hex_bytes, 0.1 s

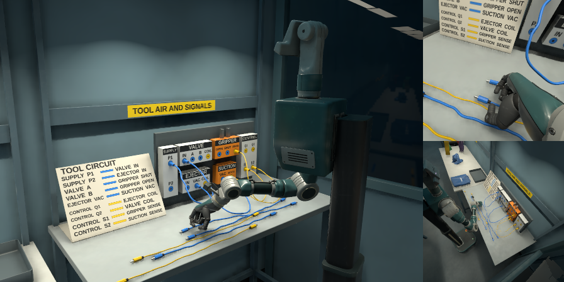R -56 629 1266, -30 88 -38, -63 12 77, 14, tips 17 26 106, 17 68 108, 6 43 74, -10 40 66, -22 39 59. Base. Camera 661, 0 21 98, 100 -1 0

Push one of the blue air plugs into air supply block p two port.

7FC7F980A800800800D9A800800800800800800800800800800800800800800800800800800
